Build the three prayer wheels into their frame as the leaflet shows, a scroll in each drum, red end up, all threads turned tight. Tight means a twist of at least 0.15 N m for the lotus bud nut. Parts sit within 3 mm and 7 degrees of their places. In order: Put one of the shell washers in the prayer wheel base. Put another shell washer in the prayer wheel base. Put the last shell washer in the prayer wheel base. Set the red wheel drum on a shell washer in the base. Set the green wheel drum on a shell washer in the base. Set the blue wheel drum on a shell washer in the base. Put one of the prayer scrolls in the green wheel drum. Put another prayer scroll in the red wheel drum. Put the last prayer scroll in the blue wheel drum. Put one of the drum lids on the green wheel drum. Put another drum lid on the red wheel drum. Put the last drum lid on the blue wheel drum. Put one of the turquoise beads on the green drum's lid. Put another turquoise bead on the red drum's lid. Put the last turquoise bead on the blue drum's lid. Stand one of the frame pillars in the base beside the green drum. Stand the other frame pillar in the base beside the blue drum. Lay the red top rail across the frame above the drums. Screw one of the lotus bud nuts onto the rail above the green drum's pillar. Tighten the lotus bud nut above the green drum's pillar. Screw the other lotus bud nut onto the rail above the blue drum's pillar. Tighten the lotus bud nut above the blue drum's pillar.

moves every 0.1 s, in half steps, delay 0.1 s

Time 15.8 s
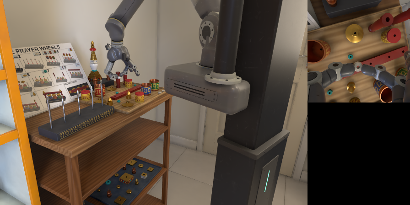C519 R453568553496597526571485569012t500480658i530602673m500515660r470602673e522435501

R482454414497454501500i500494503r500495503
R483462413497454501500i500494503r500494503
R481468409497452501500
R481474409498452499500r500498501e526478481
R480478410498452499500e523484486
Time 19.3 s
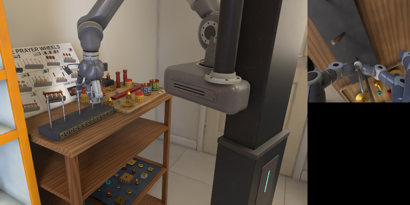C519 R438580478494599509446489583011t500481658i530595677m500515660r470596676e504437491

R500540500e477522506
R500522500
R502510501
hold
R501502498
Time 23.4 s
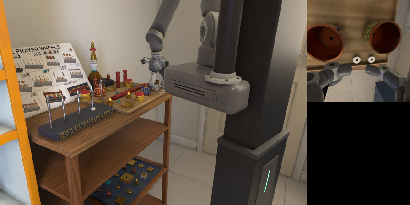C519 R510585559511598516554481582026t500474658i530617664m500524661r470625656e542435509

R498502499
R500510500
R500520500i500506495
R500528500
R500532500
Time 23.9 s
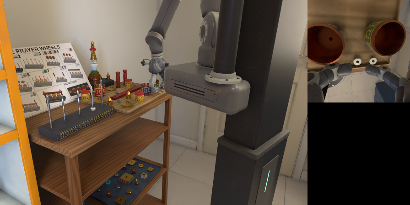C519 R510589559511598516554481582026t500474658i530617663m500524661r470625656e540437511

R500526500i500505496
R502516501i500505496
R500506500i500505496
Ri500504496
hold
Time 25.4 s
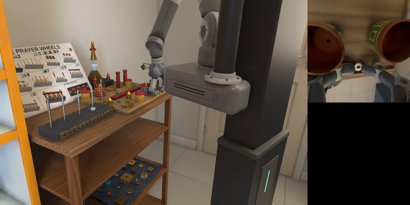C519 R510593559511598516554481582011t500481658i530624657m500515661r470625656e538440513

Rt500503497i500493506m500492495r500493506
R500494500i500493506r500493506
R500482500t500505498i500492506m500491496r500492506
R499460494i500492506r500492506
R494436487500498500500i500492506r500492506e528462464
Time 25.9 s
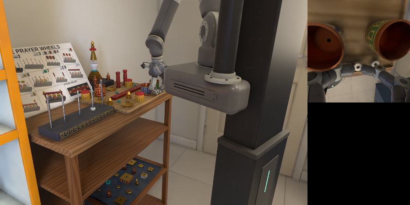C519 R510589558510598516554481582011t500480658i530615665m500514660r470614665e540437510

R487420468500492500500i500492505r500492505
R479412444499488502500i500492505r500492505
R468416422497484501500i500492505r500492505
R461428410498482499500i500492505r500492505
R455444404498480499500r500492504
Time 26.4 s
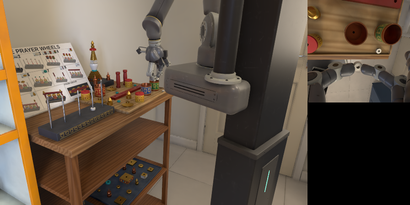C519 R504568544508598517545481587011t500480658i530604672m500514661r470604672e545424494

R451454399496478499500
R445462397496476499500e498472437
R440468399497476501500r500497501e496480445
R436474401497476501500e490486453
R430478402496476499500
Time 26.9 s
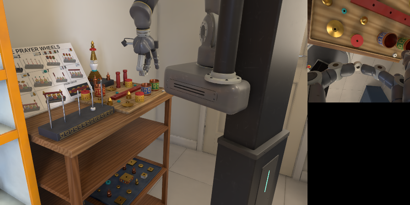C519 R488556514504598518523481596011t500480658i530599675m500514661r470595676e543414471

R425482403496476499500
R420486407496474502500
R416490409496474502500
R413492414496476499500e464514526
R408496421496476499500e454520537
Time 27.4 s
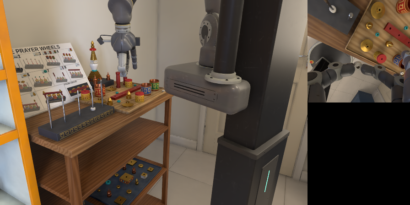C519 R466552489500599517500483599011t500480658i530599675m500514661r470595676e536415469

R404500423497476501500e444524535
R403502425499476502500e433530533
R401504428499476502500
R405508438497478501500
R415512447497480501500
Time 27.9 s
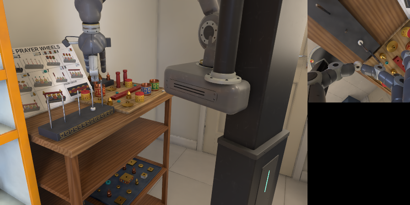C519 R441552470497599515479484597011t500480658i530599675m500514660r470595676e521421477

R435514460499484502500
R460516477499490502500
R482512488
hold
R500500500501500503500
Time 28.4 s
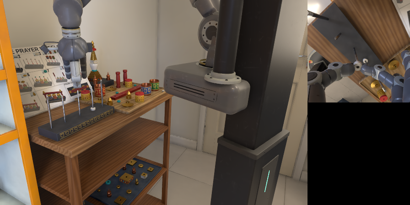C519 R429556462496599514470486594011t500480658i530599675m500514660r470595676e507429479

hold
hold
R499510502
R499522502497500501500
R499524502
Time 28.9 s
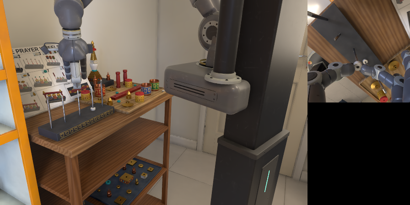C519 R428558463495599514470486594011t500480658i530599675m500514660r470595676e506430479

R501522503e488514514
R500528500
R500542500
R500564500
R500580500
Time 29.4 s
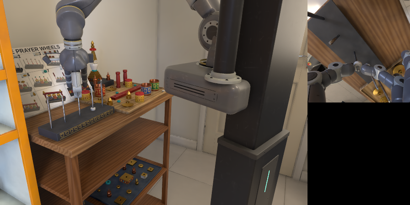C519 R429570463496599513470486594011t500480658i530599675m500514660r470595676e500435482

R500580500
R500568500
R501546498e475528505
R501526498
R501512498
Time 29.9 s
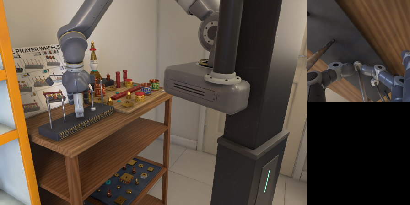C519 R429586463496599513470486594011t500480658i530599675m500514660r470595676e491444484

hold
R500500500
hold
Rt500504498m500493496
R500500500500498500500t500501500m500498499
Rt500499500m500501500
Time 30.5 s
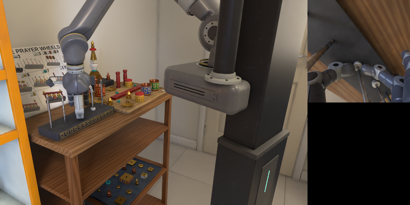C519 R429586463495599513470486594011t500480658i530599675m500514661r470595676e491444483

R500500500500498500500t500498500m500502500
R500498500500496500500t500496500m500504500
R500484500t500492500i500507496m500509500r500508496
R500466500t500495500i500514491r500517491
R500438500i500514491r500517491
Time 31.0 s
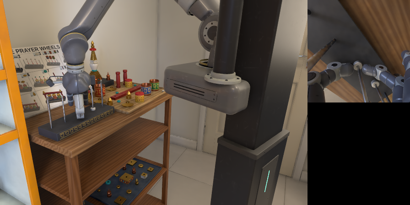C519 R428585463495599513467486593018t500477658i530600674m500518661r470596676e492443484

R500412500i500514490r500516489
R502390501i500513490r500514489e559448491
R504382505i500510492m500500499r500511491e564448489
R516396520501504498500i500507494r500508494e568452487
R531418540499510497500t500501500
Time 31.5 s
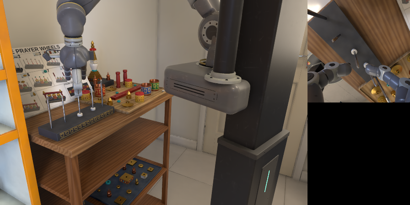C519 R429557464494599513468486594026t500474658i530622659m500523660r470622659e510428480

R553446565499518497500
R570470586498522499500
R577490594498524499500
R579504595499524497500e555482503
R577516594499524497500
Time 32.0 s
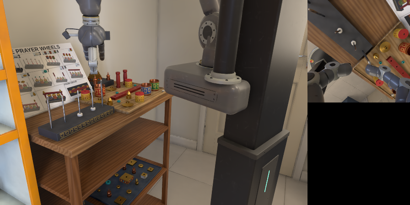C519 R446547484497599513485486598026t500474658i530625657m500523660r470625657e529419478

R577522594498524499500
R579524592500522500500
R579528592501524498500
R576532592501524498500e526506526
R574534591500522500500e525510535
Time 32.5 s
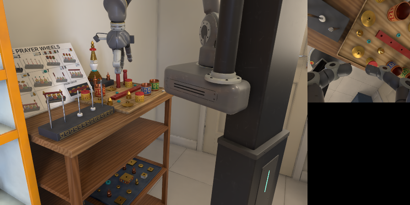C519 R468553510501599513508487599026t500474658i530625657m500523660r470625657e538419482

R577536591500522500500e522512536
R575538590501524498500e518516538
R574540589501524498500e518522543
R574542589503522499500e520524546
R574544589502522501500e519526548
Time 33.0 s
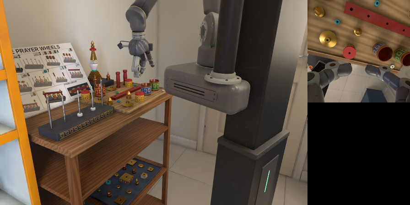C519 R486563533504599511527488596026t500474658i530625657m500523660r470625657e543423491

R574546589500522500500e518532550
R572550588501522498500e518536553
R570552584503520499500e520540554
R562548577503518499500
R553544565502516501500
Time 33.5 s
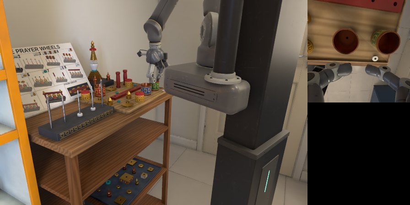C519 R509578559506599510548488587026t500475658i530625657m500523660r470625657e550435509

R534536543502510501500
R518526524503506499500
R506512509
hold
hold
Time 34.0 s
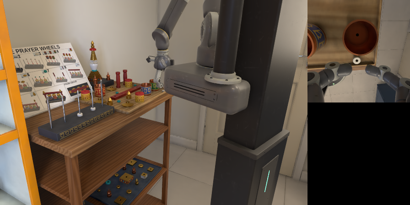C519 R515586568507599510554488583026t500475658i530625657m500523660r470625657e551439514

R500498500500500500500
hold
R498506499
R498516499
R500524500
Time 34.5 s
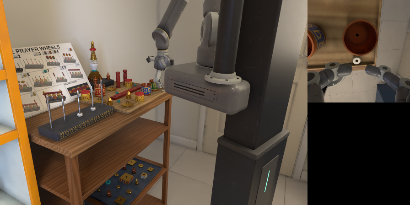C519 R515586568506599510554488583026t500475658i530625657m500523660r470625657e550440515

R500530500
R500530500
R500522500
R500510500
hold
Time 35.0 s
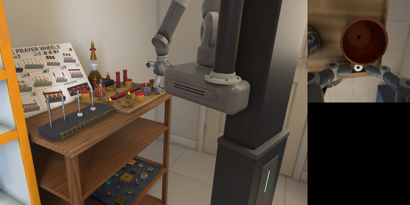C519 R515593568507599510554488583026t500475658i530625657m500523660r470625657e548444518

hold
Rt500504500m500496500
Rt500505500m500495500
hold
Rt500504500m500495500
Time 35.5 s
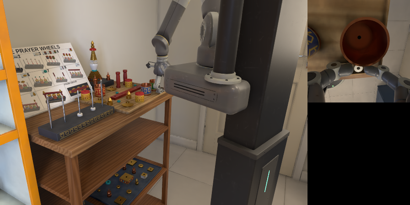C519 R515593568507599510554488583018t500478658i530625657m500519660r470625657e548444518

Rt500503500m500495500
Rt500503500m500495500
Rt500504500m500495500
Rt500500499m500498499
Rt500502498i500496504m500495497r500498502
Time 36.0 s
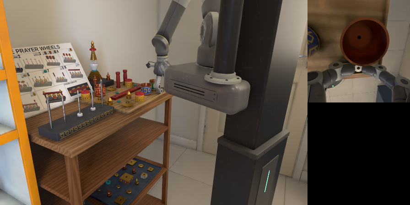C519 R515593568507599510554488583012t500481659i530625657m500516661r470625657e548444518

Rt500503497i500493506m500494496r500493506
R500500500t500505497i500493506m500492496r500491508
R500490500i500492506r500491507
R498474499i500492506r500492506
R492450490500496500500i500492506r500494505e516470475
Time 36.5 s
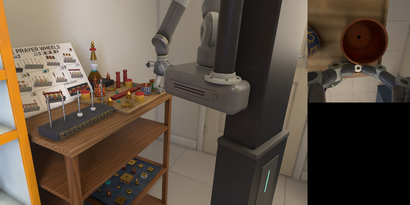C519 R515591568507599510554488583012t500480658i530615665m500515660r470611668e549442516

R484432477500490500500i500492505r500497502
R467424459500482500500i500492505
R451426439498474499500i500493504r500498501
R443436430498468499500i500492504r500497501
R440446423497466501500e498462448
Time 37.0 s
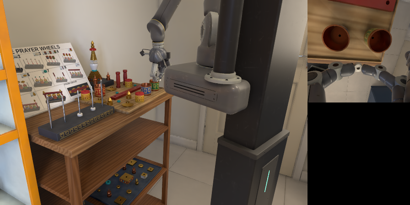C519 R507573557505599512540487591012t500480658i530604672m500515660r470607671e550431505

R437454421497466501500i500494503r500495502e496470455
R434460419497466501500i500494503r500493504e491474458
R433466416497464501500r500492504e488478464
R433470416497462501500e486482467
R432472417497462501500e485486471
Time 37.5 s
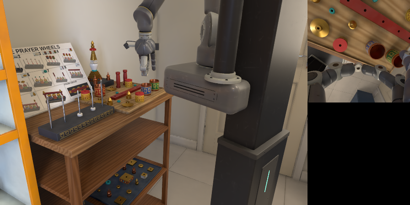C519 R487560532500599512503488599012t500480658i530595676m500515660r470597675e547421490

R433476416496464499500m500492496r500497501e485490476
R433478416497464501500e482494481
R433480416497462501500e481496485
R433482416498462499500e478500493
R430484416498464499500
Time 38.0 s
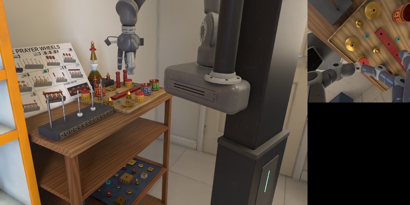C519 R468554509497599510468489594011t500480658i530595676m500515660r470595676e541419484

R432486417497464501500
R431486415497462501500
R433488416497462501500
R431492415497464501500e459516516
R430494416498464499500e453520517
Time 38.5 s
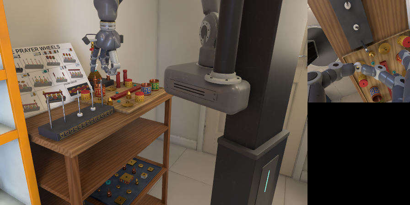C519 R449551485494600507437491577011t500480658i530595676m500515660r470595676e531421485

R433496416498462499500e446524513
R431498415499462502500e442524508
R431500415499462502500e436528506
R433504416498464499500e431532503
R434508419498464499500e430536497
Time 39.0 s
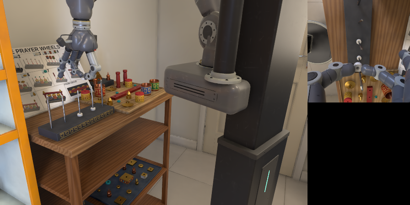C519 R431551461494600504414492550011t500480658i530595676m500515660r470595676e514429487

R441516426499468502500e434536495
R452520438499474502500e442534493
R469522460499482502500e458526494
R483520479499490502500e475518498
R494512494e490508501
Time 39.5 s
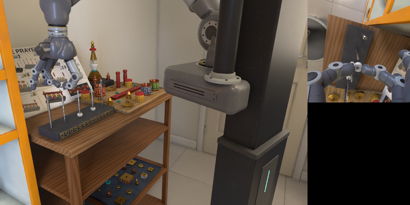C519 R419556447493600502405493530011t500480658i530595676m500515660r470595676e500438485

Re499502502
hold
hold
R500510500
R501522503498500499500
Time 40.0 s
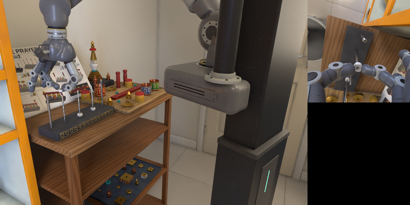C519 R419557447493600502405492530011t500480658i530595676m500515660r470595676e499438486

R501526503
R500524500
R501528498
R499538502
R499562502
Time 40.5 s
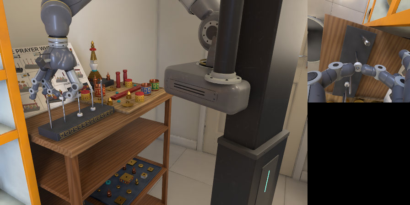C519 R419566447493600501405493530011t500480658i530595676m500515660r470595676e495442487

R500582500e463542509
R500582500e465544510
R500570500
R502546501
R500526500
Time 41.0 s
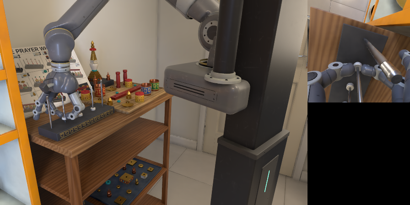C519 R419585447494600501405494530011t500480658i530595676m500514660r470595676e486452488

R500512500
hold
hold
R500500500
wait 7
Rt500504499m500494498
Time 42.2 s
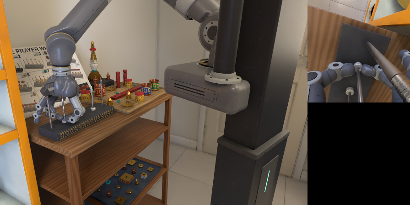C519 R419586447493600501405493530011t500480658i530595676m500515660r470595676e486453488

R500502500500498500500t500501499m500498499
R500502500500496500500t500499500m500501500
R500498500500496500500t500497500m500503500
R500486500t500496500m500504500
R501466503t500493500i500505497m500508500r500506497
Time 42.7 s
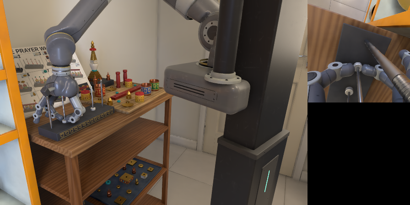C519 R419586447493600501404493527014t500479658i530595676m500516660r470595676e486453488

R503432507t500496500i500517491r500516492
R503406517i500517491r500517491
R504394541i500516490r500516490e561452516
R507398569499502497500i500512491r500515489
R510420588i500511491r500512490
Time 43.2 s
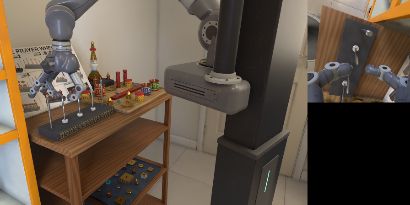C519 R420561456493600501404493528026t500474658i530615665m500523660r470616664e501440490

R510446590499502497500i500509493r500508493
R507470569499502497500r500504496
R504486545499502497500i500503497
R502496523i500501499
hold
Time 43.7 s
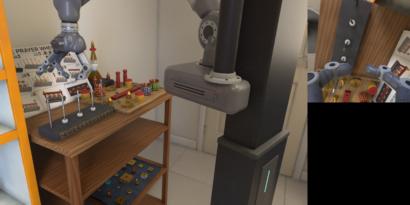C519 R422553472494600501405494529026t500474658i530624657m500523660r470624657e509436495

Rr500501500
hold
Rt500500501
Rt500492508i500495504m500507507r500494505
Rt500473519i500485512m500528518r500484512
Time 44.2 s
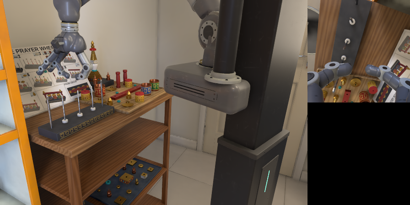C519 R422553472495600501405495529026t500474658i530625657m500524660r470625657e509436494

Rt500449520i500475517m500552519r500478516
Rt500444511i500472517m500557510r500474516
Rt500461502i500479511r500479511
Rt500480497i500488505r500486506
Rt500489497m500506498
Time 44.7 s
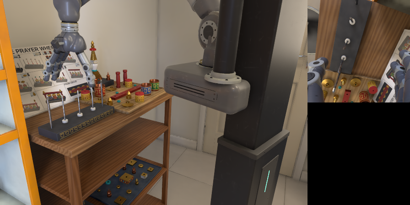C519 R422553472495600501405495529151t500414678i530592677m500588679r470592677e509436494

hold
R500498500t500501498i500496500m500497499r500495500
R501488506t500511499i500488500m500488500r500488500
R503478517i500488500m500488500r500488500
R505474547t500510499i500489500m500488500r500489500
